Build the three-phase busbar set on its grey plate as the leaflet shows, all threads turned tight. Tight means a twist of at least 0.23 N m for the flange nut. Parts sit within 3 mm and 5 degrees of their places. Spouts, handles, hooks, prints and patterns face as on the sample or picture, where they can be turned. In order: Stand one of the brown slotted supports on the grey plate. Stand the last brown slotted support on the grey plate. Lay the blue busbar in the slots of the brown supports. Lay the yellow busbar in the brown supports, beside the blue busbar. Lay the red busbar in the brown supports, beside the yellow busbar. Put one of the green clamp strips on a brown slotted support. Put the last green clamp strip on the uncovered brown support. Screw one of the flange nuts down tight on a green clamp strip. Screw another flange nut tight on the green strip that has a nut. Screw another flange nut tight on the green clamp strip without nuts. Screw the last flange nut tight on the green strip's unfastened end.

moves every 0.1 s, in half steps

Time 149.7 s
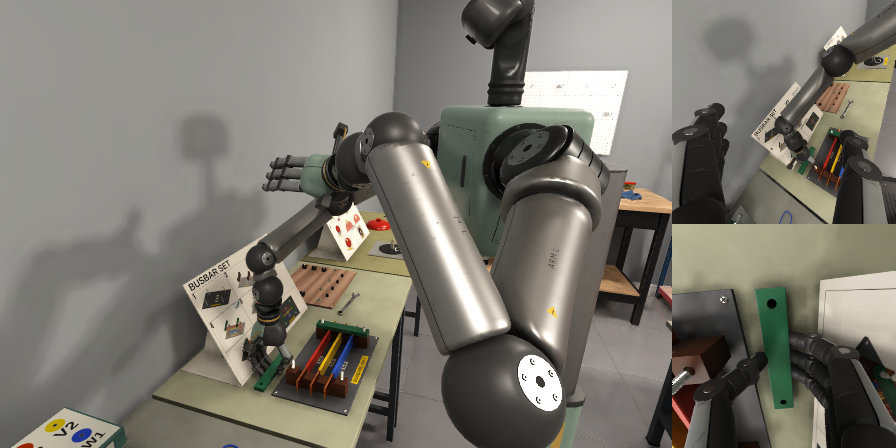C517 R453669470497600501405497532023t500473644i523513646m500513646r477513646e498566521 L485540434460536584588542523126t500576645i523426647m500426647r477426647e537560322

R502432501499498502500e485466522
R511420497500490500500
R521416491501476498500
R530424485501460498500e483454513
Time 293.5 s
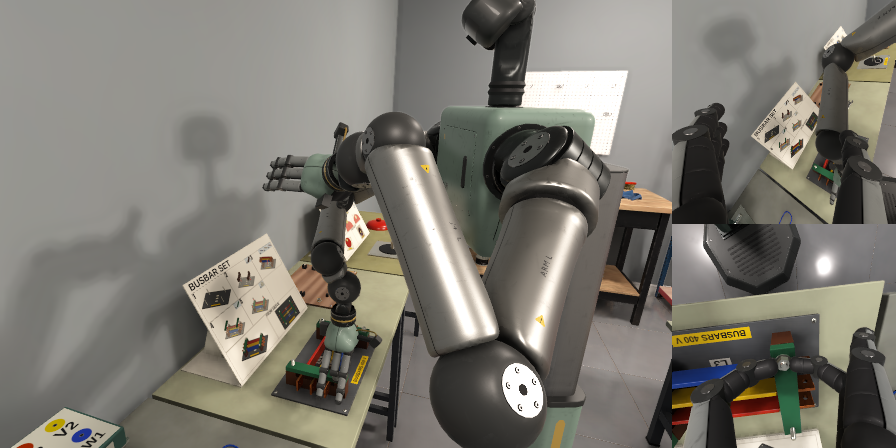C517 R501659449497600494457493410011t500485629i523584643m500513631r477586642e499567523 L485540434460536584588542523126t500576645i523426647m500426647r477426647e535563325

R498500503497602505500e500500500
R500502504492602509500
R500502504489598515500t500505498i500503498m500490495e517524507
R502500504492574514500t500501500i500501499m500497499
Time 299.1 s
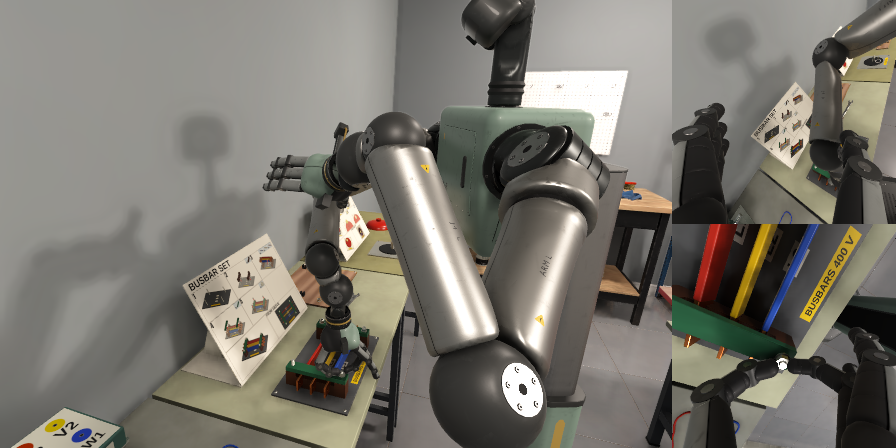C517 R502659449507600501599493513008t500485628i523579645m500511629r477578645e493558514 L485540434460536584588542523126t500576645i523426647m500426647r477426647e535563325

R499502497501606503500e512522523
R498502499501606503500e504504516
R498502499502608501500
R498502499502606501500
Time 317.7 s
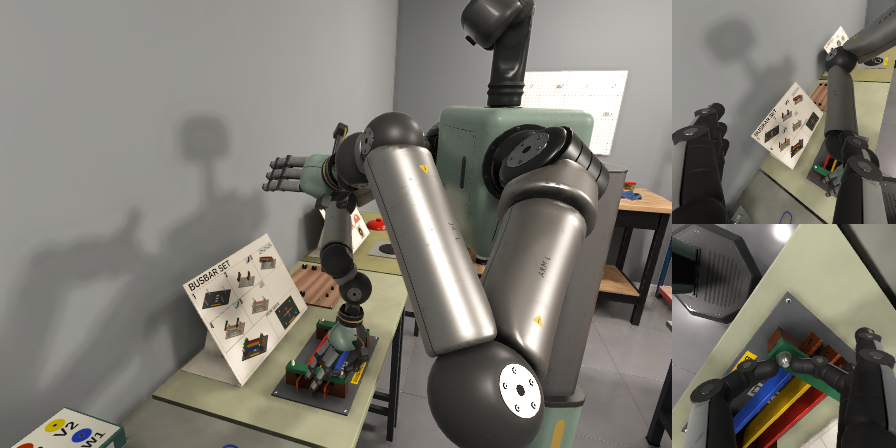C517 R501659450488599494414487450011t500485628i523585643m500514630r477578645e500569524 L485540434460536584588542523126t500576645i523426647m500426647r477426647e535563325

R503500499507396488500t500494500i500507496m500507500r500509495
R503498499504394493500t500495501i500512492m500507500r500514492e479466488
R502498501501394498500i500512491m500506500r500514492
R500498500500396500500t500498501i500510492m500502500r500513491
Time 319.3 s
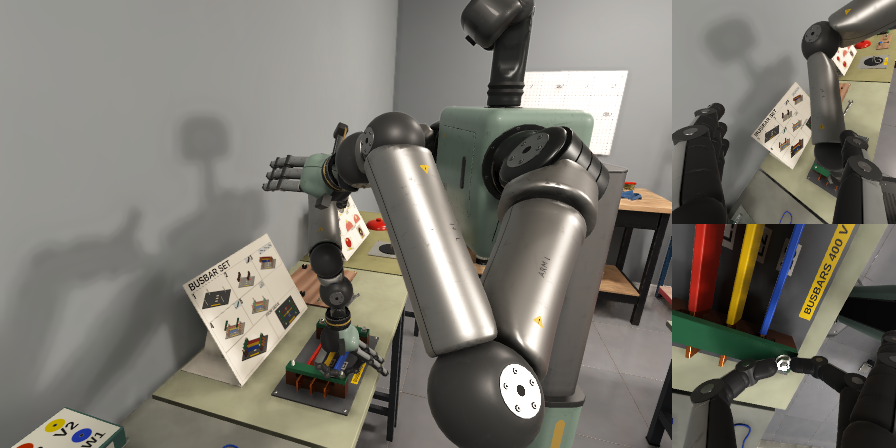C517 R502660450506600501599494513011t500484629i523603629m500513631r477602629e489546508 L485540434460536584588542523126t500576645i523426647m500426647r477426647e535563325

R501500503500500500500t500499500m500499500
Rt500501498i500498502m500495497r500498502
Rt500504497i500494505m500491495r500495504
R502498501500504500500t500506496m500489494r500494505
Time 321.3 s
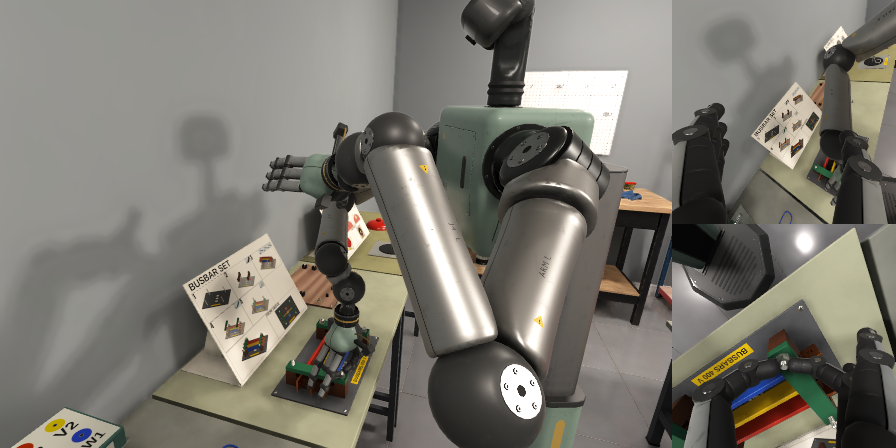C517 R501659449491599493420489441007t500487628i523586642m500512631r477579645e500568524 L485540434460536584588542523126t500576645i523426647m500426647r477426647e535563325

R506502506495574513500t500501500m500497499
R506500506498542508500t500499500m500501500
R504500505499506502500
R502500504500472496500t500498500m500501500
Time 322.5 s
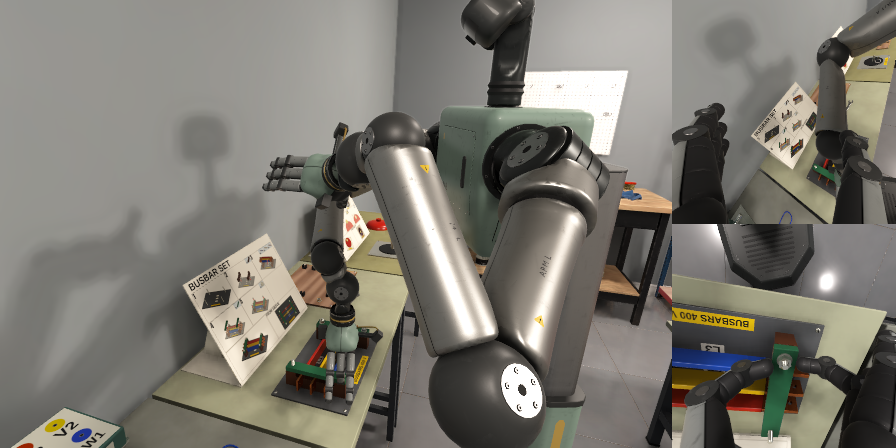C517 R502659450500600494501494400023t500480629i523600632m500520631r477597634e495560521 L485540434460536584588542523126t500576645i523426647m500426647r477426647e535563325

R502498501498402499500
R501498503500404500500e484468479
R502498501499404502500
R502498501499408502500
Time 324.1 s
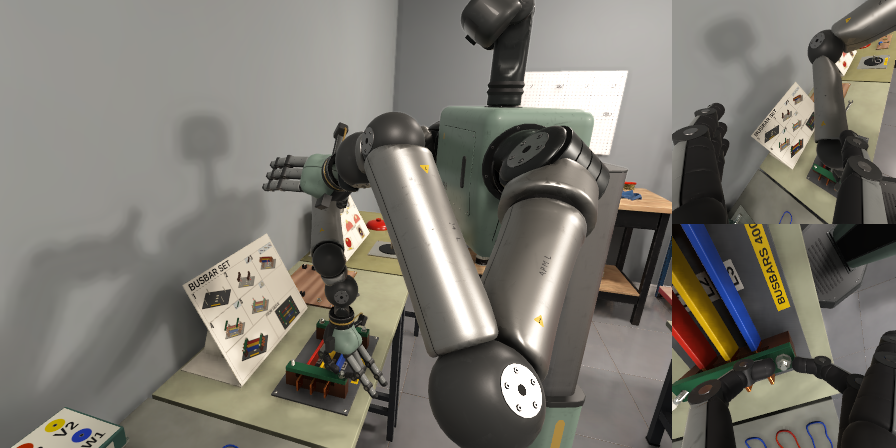C517 R502660449501600499582498443015t500482629i523602629m500515631r477602630e491552513 L485540434460536584588542523126t500576645i523426647m500426647r477426647e535563325

R502500501500504500500t500503500m500495500
Rt500503500m500495500
Rt500503500m500495500
Rt500504500m500500499
Rt500503498m500493496
Rt500510493i500497503m500482488r500497502
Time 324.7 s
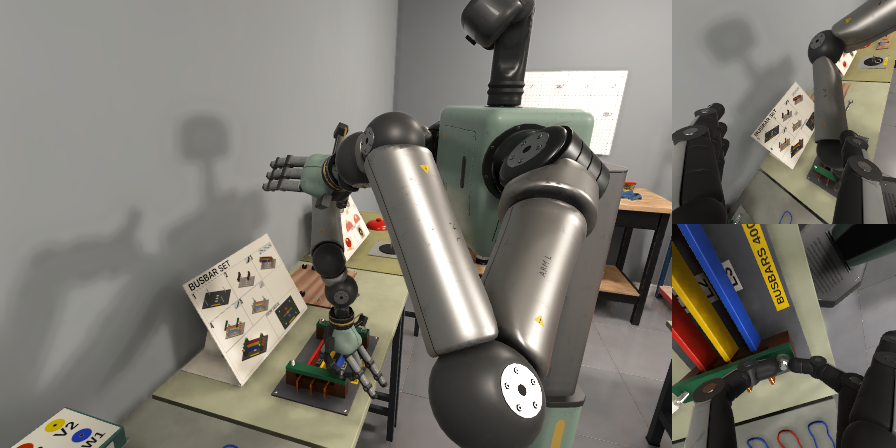C517 R502660449501600499582498442008t500486629i523602629m500511630r477602630e491553513 L485540434460536584588542523126t500576645i523426647m500426647r477426647e535563325

R502500504500502500500t500516488i500494505m500473479r500494505
R501500503500504500500t500516488i500492506m500473478r500493505
R501502503500508500500t500517488i500493505m500471478r500494505
R502500504500516500500i500494505r500494505
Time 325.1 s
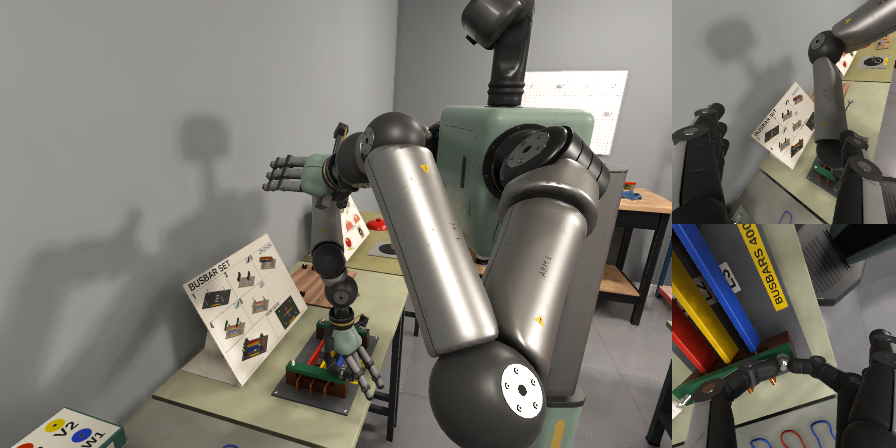C517 R502660449501600499579498438007t500486628i523594636m500511630r477595635e491553513 L485540434460536584588542523126t500576645i523426647m500426647r477426647e535563325

R502500504500522500500t500517488i500493504r500493504
R501502503500524500500i500493504r500493504
R501502503502524501500i500493504r500495504
R502502504502524501500i500493504r500493504
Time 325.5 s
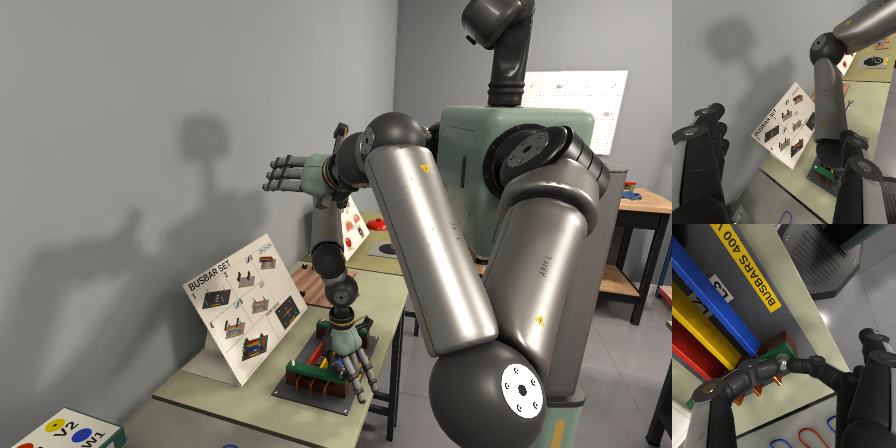C517 R502660449501600499567499426007t500486629i523587641m500511630r477588640e492555514 L485540434460536584588542523126t500576645i523426647m500426647r477426647e535563325

R502502504500526500500i500493504r500493504
R502502504500526500500i500493504r500496502
R502502504500524500500r500496502
R502502504500526500500
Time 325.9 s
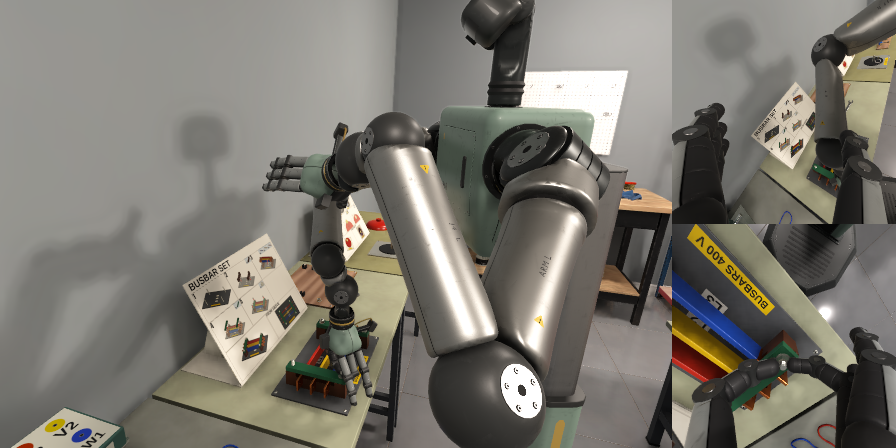C517 R502660449501600499552498415007t500486629i523579645m500511630r477582643e493556515 L485540434460536584588542523126t500576645i523426647m500426647r477426647e535563325

R502502504500524500500
R502502504500514500500r500497501
hold
hold
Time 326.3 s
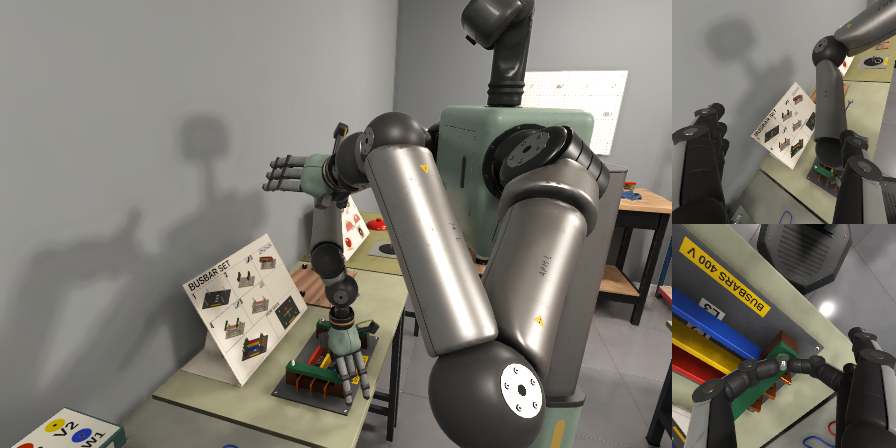C517 R502660449501600498545498411007t500486629i523579645m500511630r477579645e493557516 L485540434460536584588542523126t500576645i523426647m500426647r477426647e535563325

R502508504500504500500
R502514504500510500500
R502518504500514500500
R502522504500518500500
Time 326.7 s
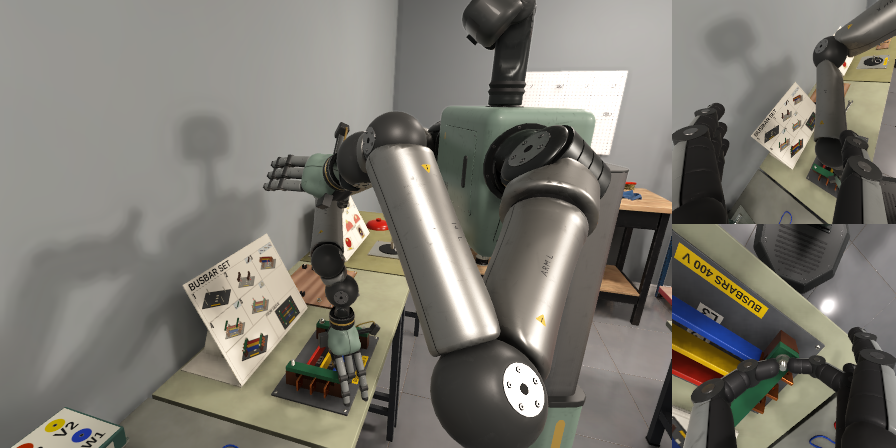C517 R502660449500600498538498408007t500486628i523579645m500511630r477578645e493558516 L486540434460536584587542523126t500576645i523426647m500426647r477426647e535563325

R502524504502526501500
R501524505502534501500e507516500
R501522505501538498500
R501522505501538498500
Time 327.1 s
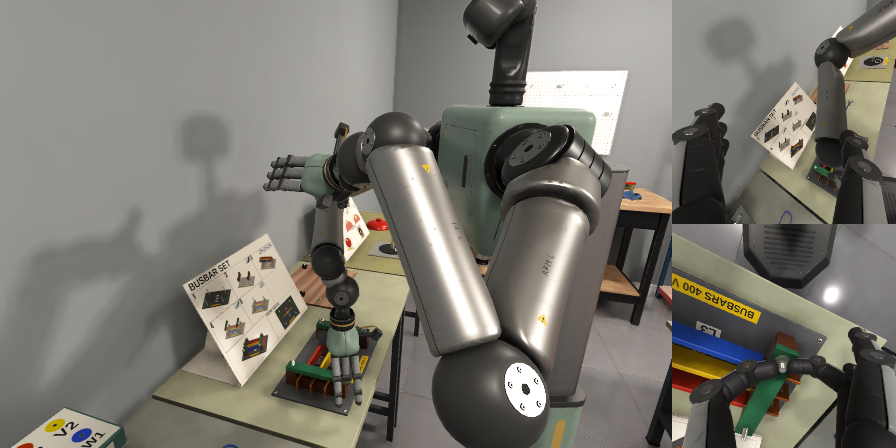C517 R502661449500600498516498401008t500485627i523579645m500511629r477578645e494560517 L486540434460536584587542523126t500576645i523426647m500426647r477426647e535563325

R503522506500538500500
R503522506500538500500
R503522506501538498500
R503522506501538498500
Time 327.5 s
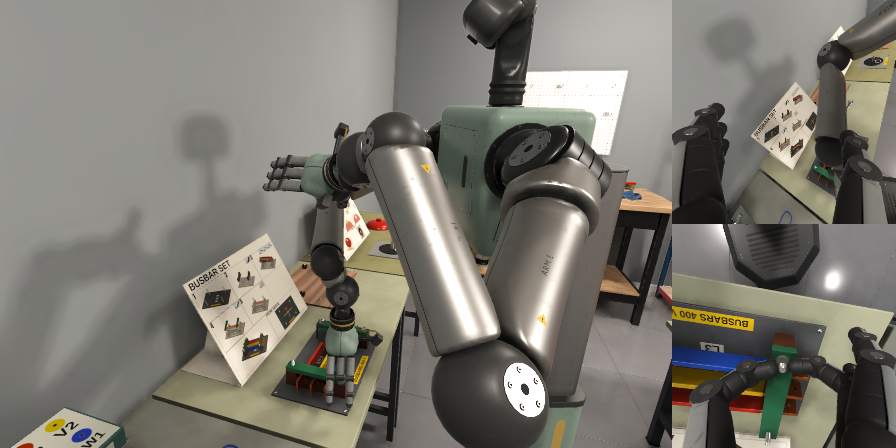C517 R502661449499600498489498401008t500485627i523579645m500511629r477578645e496562518 L485540434460536584588542523126t500576645i523426647m500426647r477426647e535563325

R503522506502538501500
R504522505502534501500
R504522505501524498500
hold
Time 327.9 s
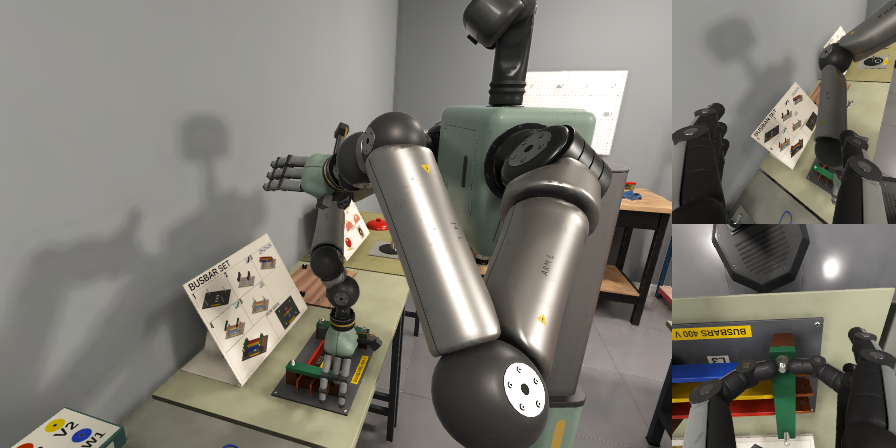C517 R501661449499600498471498404008t500485627i523579645m500511629r477578645e497564518 L485540434460536584588542523126t500576645i523426647m500426647r477426647e535563325

hold
R504518505500502500500t500514493m500477486r500499500
R504512505t500505498m500491496r500499500
R504508505t500499500m500499500r500501500
R504502505m500500501r500501500
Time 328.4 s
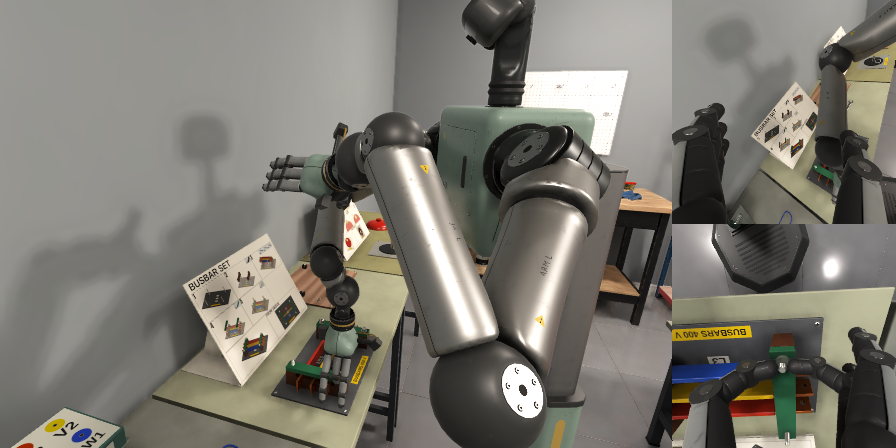C517 R502661449499600498471498404009t500485626i523579645m500511628r477578645e497564518 L485540434460536584588542523126t500576645i523426647m500426647r477426647e535563325

R504498505t500498500m500501501
R504494505
Rt500496500m500503500e496492500
R502496504t500495501i500508496m500507500r500508496
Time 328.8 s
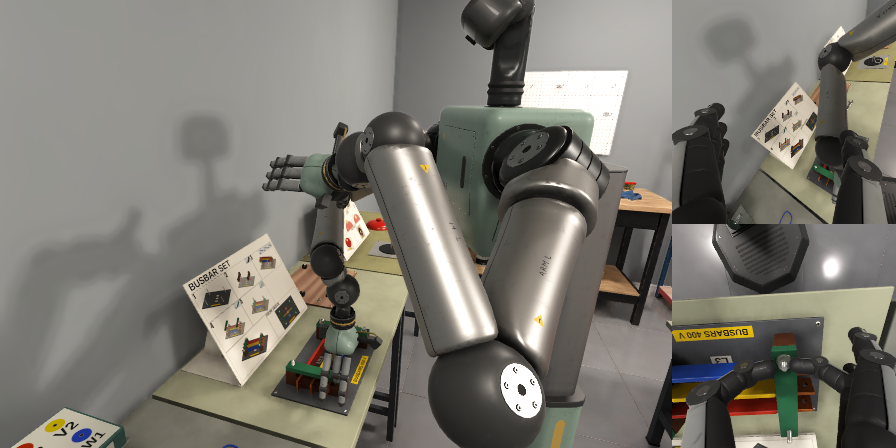C517 R502660449499600498470498405014t500482627i523579645m500514630r477579645e496564519 L485540434460536584588542523126t500576645i523426647m500426647r477426647e535563325

Rt500496501i500514492m500507500r500514492
Rt500498502i500514492r500516490
Ri500512492m500502501r500513491
Ri500510493r500511492
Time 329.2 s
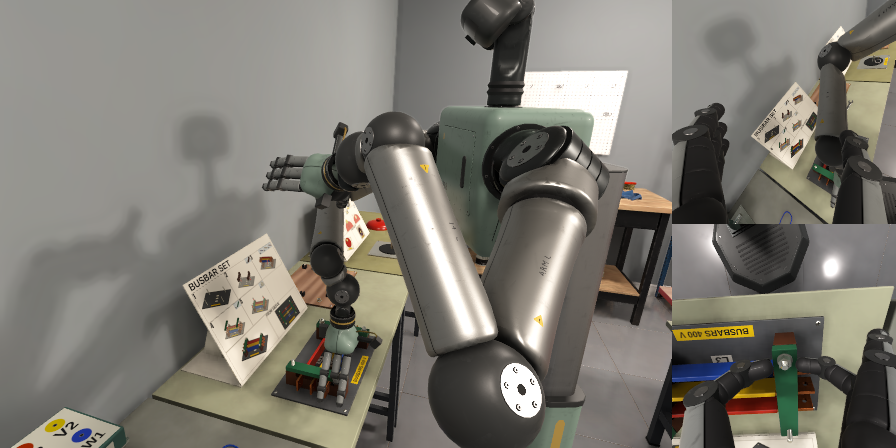C517 R502660449499600498470498405023t500479628i523595636m500520630r477595635e496563519 L485540434460536584588542523126t500576645i523426647m500426647r477426647e535563325

Ri500508493r500508494
Ri500507494r500506495
R502486501e493488496
R502466501e482464494
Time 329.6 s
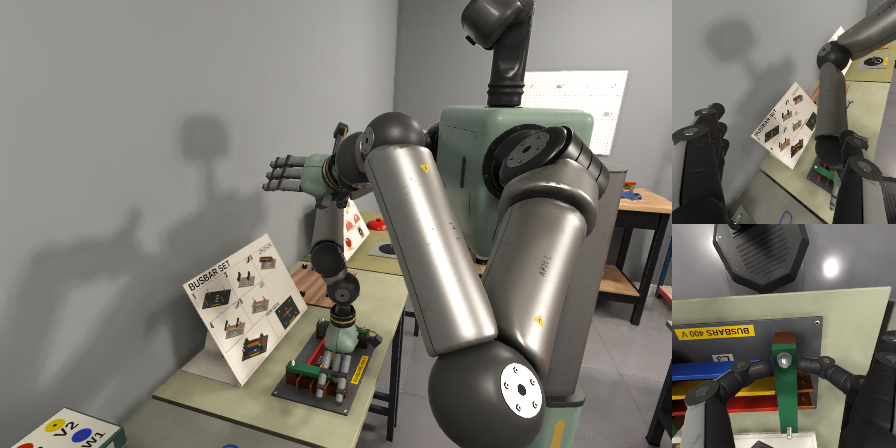C517 R502658449499600498470498405023t500479629i523602630m500520631r477602630e496562518 L485540434460536584588542523126t500576645i523426647m500426647r477426647e535563325

R500450504e477446496
R498446511e477440500
R497454526500498500500t500499500e479436516
R492462551500494500500e485432535
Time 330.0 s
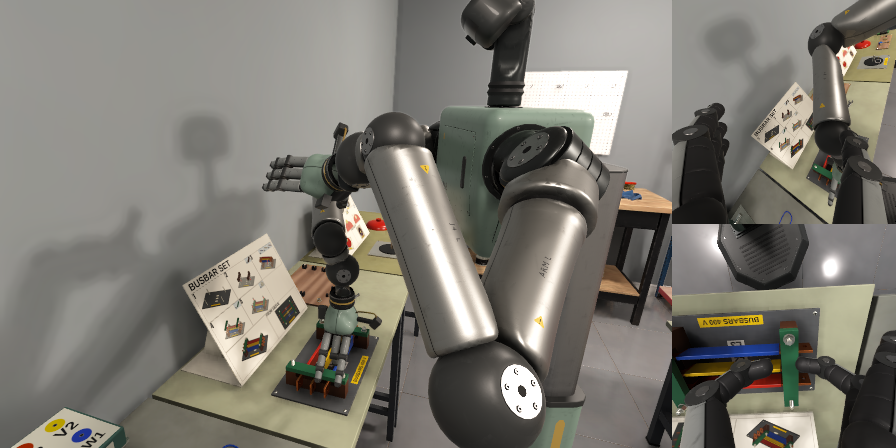C517 R501647453499600498472498404023t500479629i523603629m500520631r477602629e491550519 L485540434460536584588542523126t500576645i523426647m500426647r477426647e535563325

R489472575501490498500e498448564
R485482595501488498500e512464588
R483490606500488500500e522470598
R484494608500488500500e533480600
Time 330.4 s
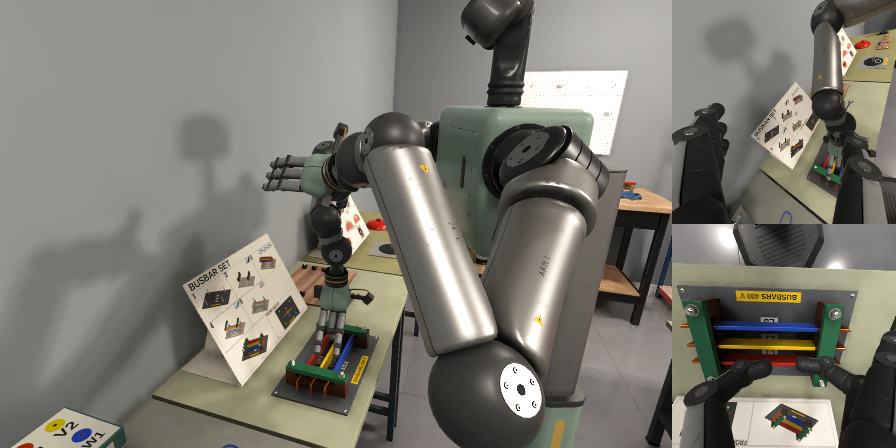C517 R498644473499600499480498402023t500478629i523603629m500520631r477602629e493540537 L485540434460536584588542523126t500576645i523426647m500426647r477426647e535563325

R485496607500488500500e545492602
R485498607500488500500
R485500607500488500500
R483500606500488500500
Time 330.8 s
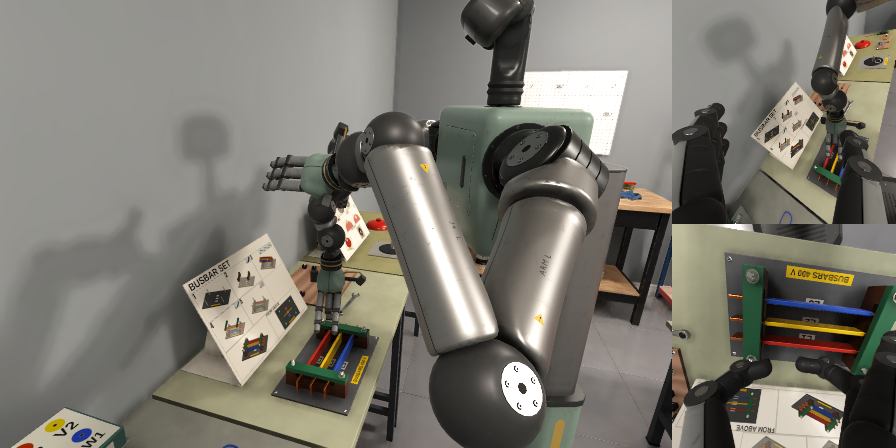C517 R494644496499600498489498401023t500478629i523603629m500520631r477602629e504537558 L485540434460536584588542523126t500576645i523426647m500426647r477426647e535563325

R482500607503488499500
R483500606503488499500e554476563
R482498607500488500500
R483498606500488500500
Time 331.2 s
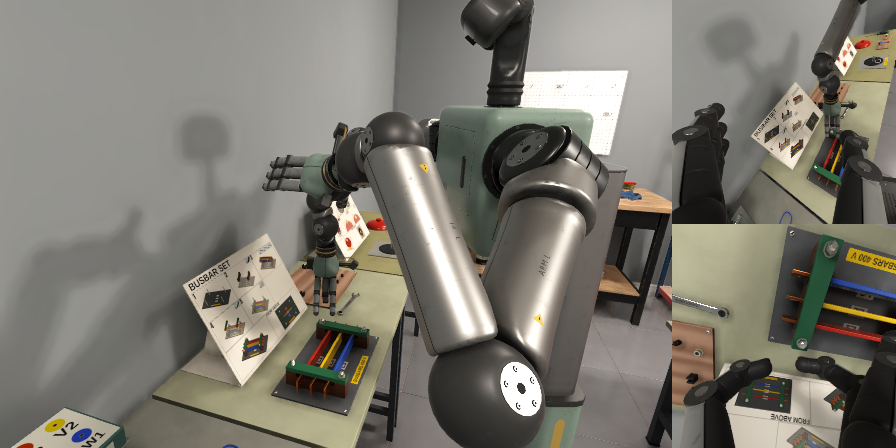C517 R489644520500600499498499400023t500478629i523603629m500520631r477602629e517533574 L485540435460536584588542523126t500576645i523426647m500426647r477426647e535563325

R485500607500486500500
R486500605502486501500
R483502606502488501500
R484508604500488500500e537488524
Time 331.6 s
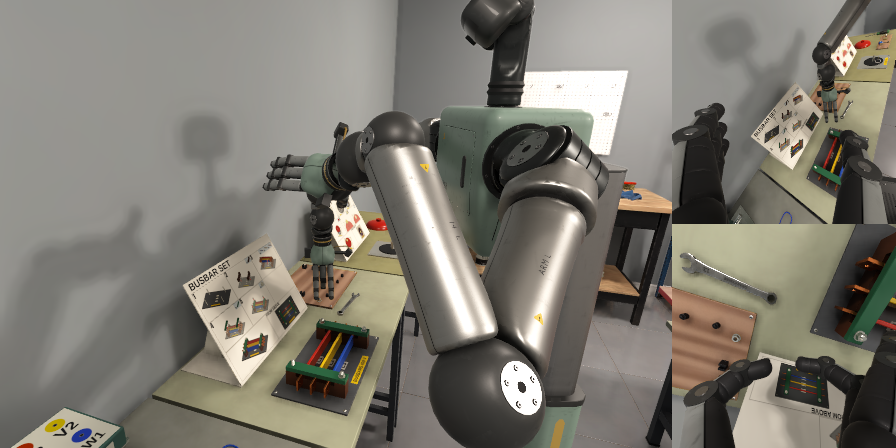C517 R486644543500600499508499400023t500478629i523603629m500520631r477602629e530531583 L485540435460537584588542523126t500576645i523426647m500426647r477426647e535563325

R484520599500488500500
R485532591502488501500
R490546577502490501500
R494558559502494501500
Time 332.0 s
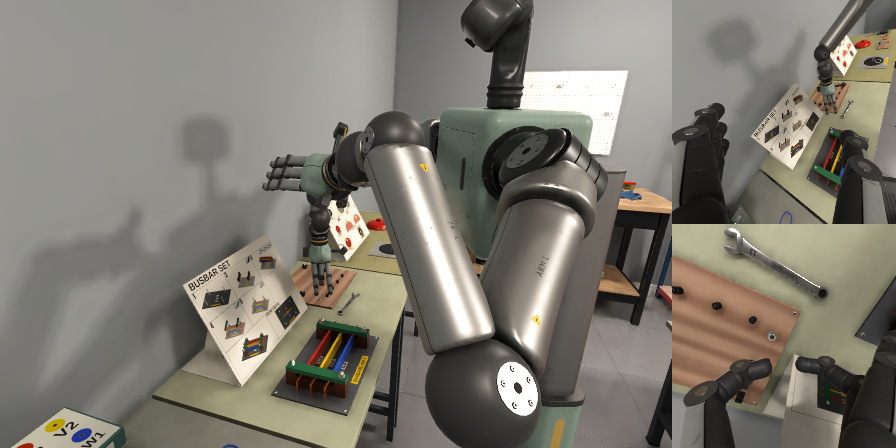C517 R482653561500600499516499401023t500478629i523603629m500520631r477602629e534532585 L485540435460537584588542523126t500576645i523426647m500426647r477426647e534564325

R497560537502496501500
R500552516
R501540505
R500524500
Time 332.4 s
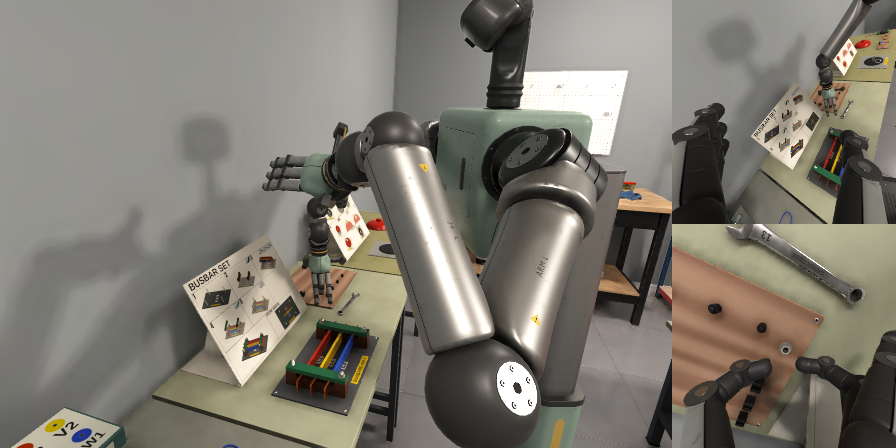C517 R482664565500600500517500401023t500478629i523603629m500520631r477602629e530537583 L485540435460537584588542523126t500576645i523426647m500426647r477426647e534564325

R501512498
hold
hold
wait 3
R502498497
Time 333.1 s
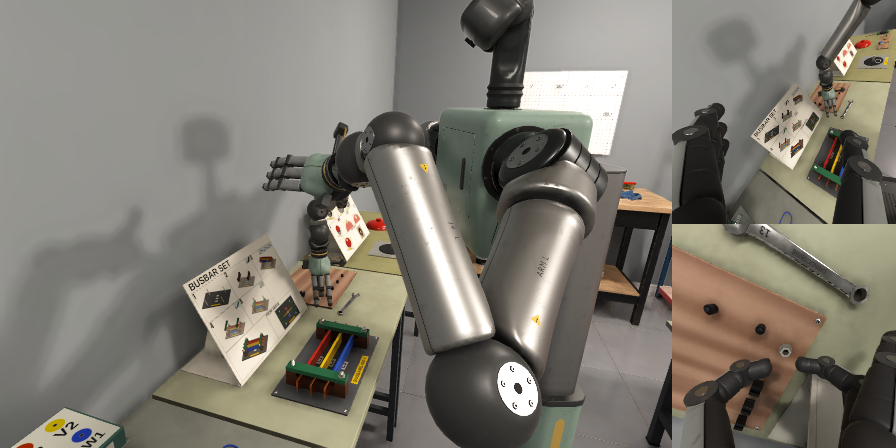C517 R482665565500600500517500401023t500478629i523603629m500520631r477602629e530538582 L485540435460537584588542523126t500576645i523426647m500426647r477426647e534564325

hold
R502498497
hold
hold
hold
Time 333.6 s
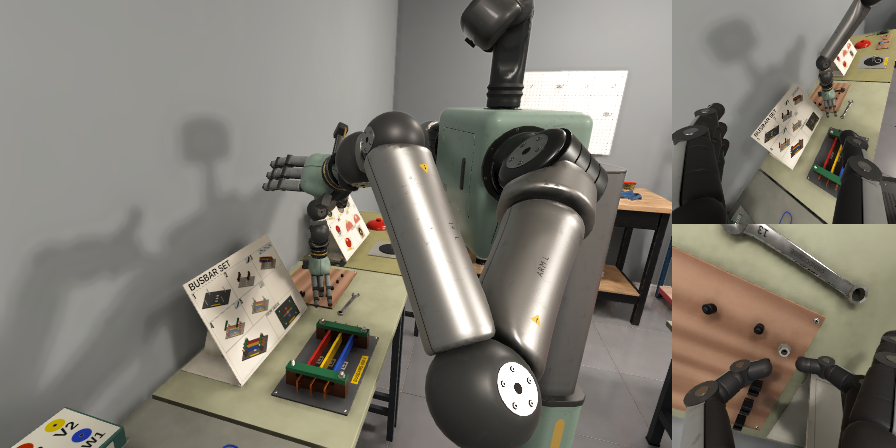C517 R482665565500600500517500401023t500478629i523603629m500520631r477602629e530538582 L485540435460537584588542523126t500576645i523426647m500426647r477426647e534564325

R501502498
R499506497500498500500
R500508496
R502510497
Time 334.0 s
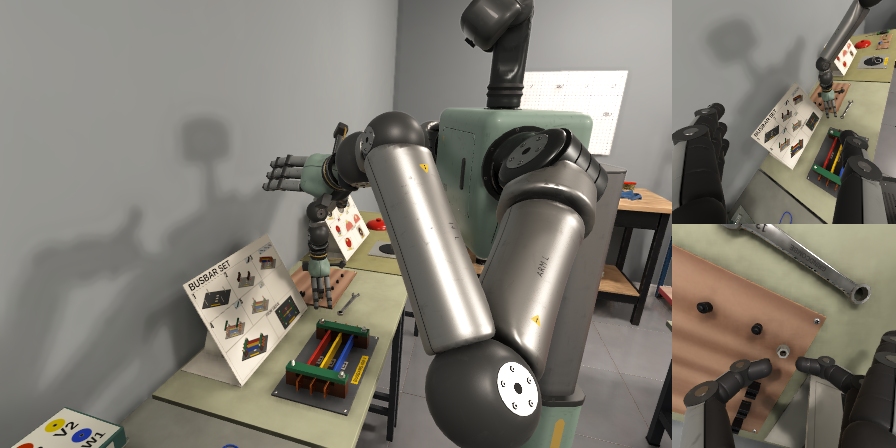C517 R481667564500600500518500402023t500478629i523603629m500520631r477602629e529539582 L485540435460537584588542523126t500576645i523426647m500426647r477426647e534564325

R501510498
R501508498
R502508497
R502510497
